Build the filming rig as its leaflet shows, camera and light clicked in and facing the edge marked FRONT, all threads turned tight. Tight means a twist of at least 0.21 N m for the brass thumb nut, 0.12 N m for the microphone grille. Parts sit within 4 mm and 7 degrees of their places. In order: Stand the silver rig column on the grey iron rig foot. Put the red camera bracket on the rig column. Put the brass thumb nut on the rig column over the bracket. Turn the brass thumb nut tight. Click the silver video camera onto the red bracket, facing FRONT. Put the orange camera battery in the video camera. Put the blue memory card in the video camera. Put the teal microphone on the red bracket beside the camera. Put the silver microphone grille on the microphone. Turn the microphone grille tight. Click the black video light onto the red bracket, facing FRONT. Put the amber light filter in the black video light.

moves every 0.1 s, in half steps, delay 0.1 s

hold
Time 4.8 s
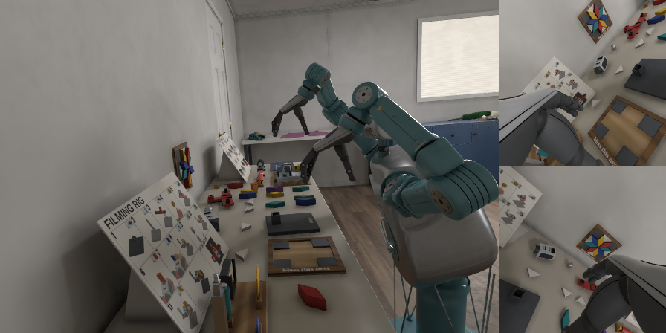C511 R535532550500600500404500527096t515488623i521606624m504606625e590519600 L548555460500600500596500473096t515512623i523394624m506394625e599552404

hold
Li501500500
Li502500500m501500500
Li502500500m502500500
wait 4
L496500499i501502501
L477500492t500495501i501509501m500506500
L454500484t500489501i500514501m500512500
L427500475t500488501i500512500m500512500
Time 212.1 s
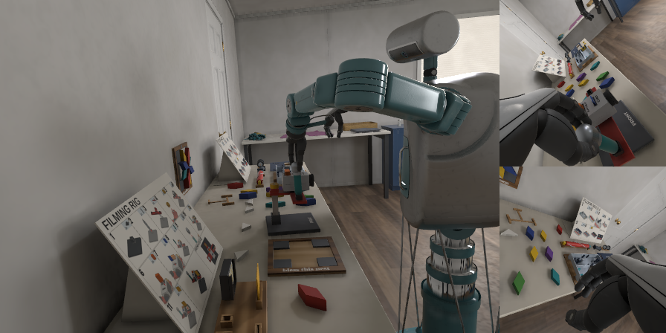C511 R589544605500600500445500584031t515524624i524569626m507570625e652503638 L534555508497600501513501401026t516474624i524434625m506432625e555499414

L500502500496600502500
L500502500497604500500t500480494i498509498
L500502500497606500500e464510587
L499502501496606502500
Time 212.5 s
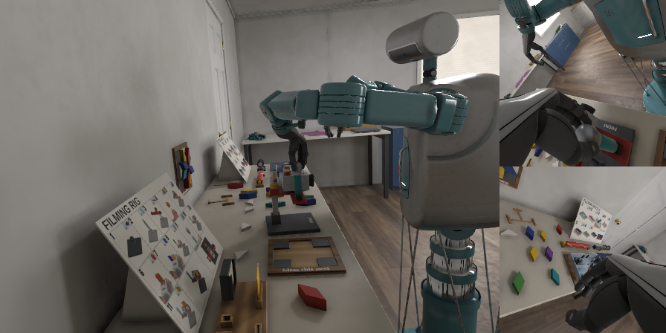C511 R589544605500600500445500584031t515524624i524569626m507570625e652503638 L534555508497600501436499423026t516474624i524434625m506432625e548507424

L500502500494606503500
L500502500494606503500e484492598
L497502500494606503500
L497502500494606503500e498486589
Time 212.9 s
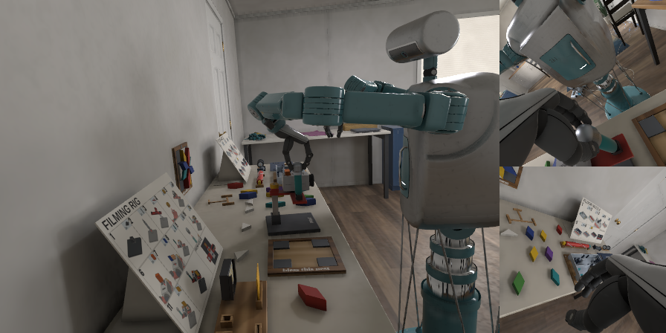C511 R588544605500600500445500584031t515524624i524569626m507570625e652503638 L534555508497600502401498489026t516474624i524434625m506432625e543508444

L499502501494606503500e508464579
L499502501494606506500e514442572
L500502500494606506500e518444553
L499502499494600503500e515462539
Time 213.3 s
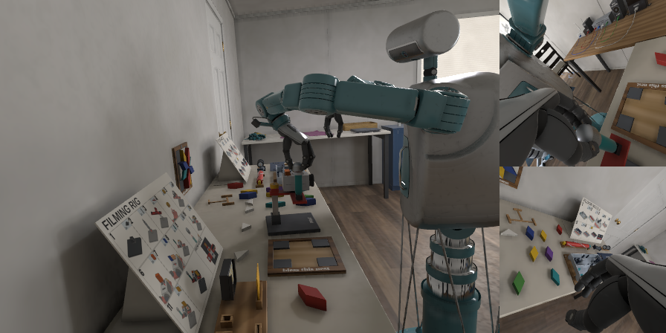C511 R589544605500600500445500584031t515524624i524569626m507570625e652503638 L534555508498600502422497562026t516474624i524434625m506432625e544501461

L496502499496566502500t499480494
L497500500497528503500
L497500500500506503500
hold
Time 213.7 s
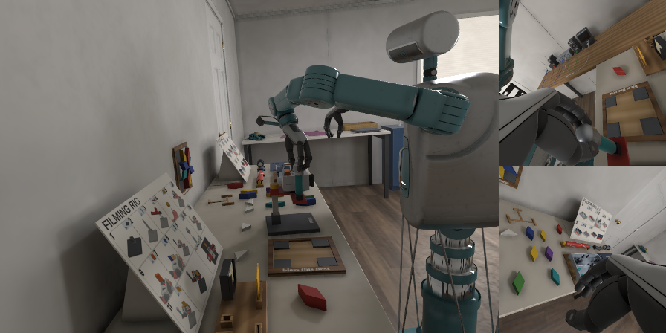C511 R588544605500600500445500584031t515524624i524569626m507570625e652503638 L534555508498600500452499588026t515474624i524434625m506431625e546496466

Lt500484496i499507498m500508497
Lt500494499i499503499m500503499
L500500500t500501500i500499500m500499500
Lt500501500m500499500
L500502500500496500500t500501500i500498500m500498500
L500502500501462501500t500502500i500498500m500498500
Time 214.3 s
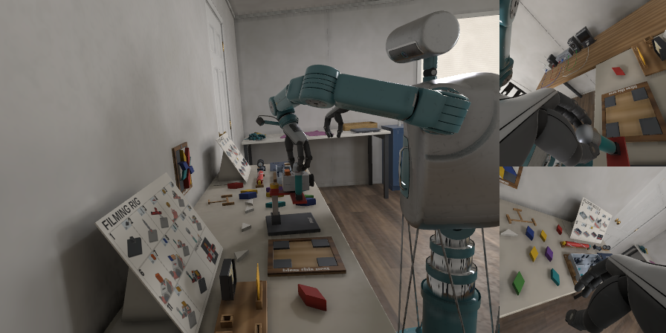C511 R589544605500600500445500584031t515524624i524569626m507570625e652503638 L534555508497600500451498587030t514476624i524433625m506430625e546496466

L500502500503422500500t500505500i500494500m500495500e494506483
L499500499504400498500i500494500
L499500499503396500500i500495500m500498500
L500500500503396500500e494502439
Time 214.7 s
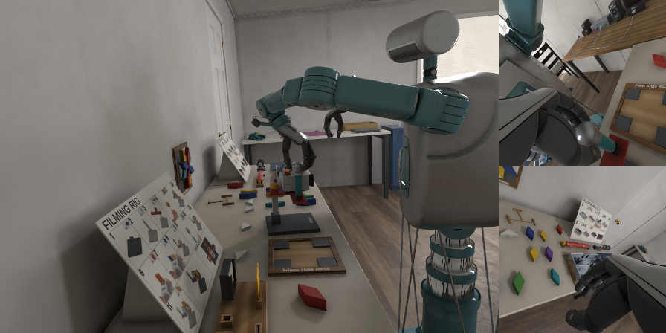C511 R588544605500600500445500584031t515524624i524569626m507570625e652503638 L534555508497600501412497547039t514480624i524427625m506425625e545497462

L500500500504396498500t501501500
Re500500500 L500498500504396498500e505494416
L501500499504396498500e509502406
L500500500503398500500
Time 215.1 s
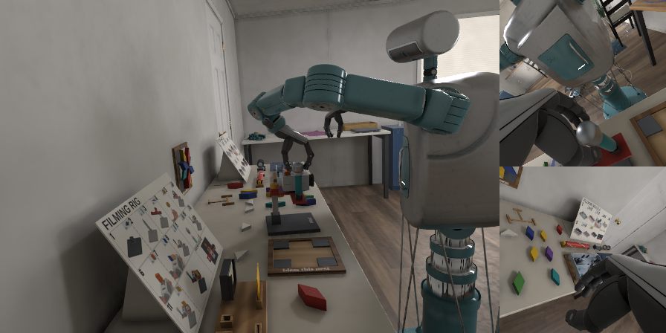C511 R588544605500600500445500584031t515524624i524569626m507570625e652503638 L534555508497600500404497472041t515481624i524425625m506425625e545498447

L499500499503398500500
L500500500504396501500
L501500499506396500500e538476423
L501498499504402498500
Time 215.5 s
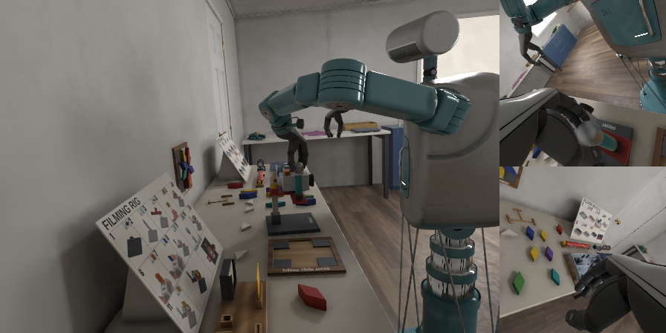C511 R588544605500600500445500584031t515524624i524569626m507570625e652503638 L534555508496600500450498413041t515481624i524425625m506425625e549497427

L500498500504408498500
L500500503504418498500e536438485
L501500501503430500500
L500498500503438500500e530432518
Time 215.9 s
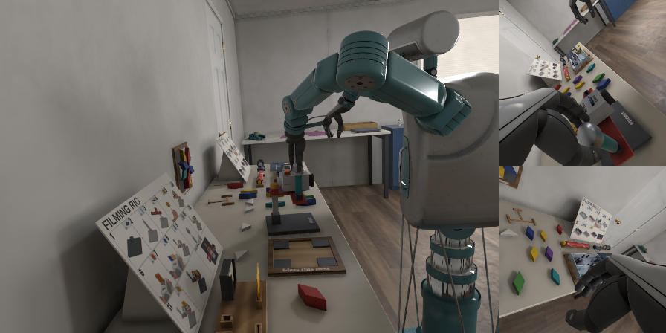C511 R588544605500600500445500584031t515524624i524569626m507570625e652503638 L534555507497600500513501401041t515481624i524425625m506425625e557487418

L500498500503442500500e520454516
L501502499501442499500e506482511
L500502500501440499500e492508506
L497500503503436500500e480526503
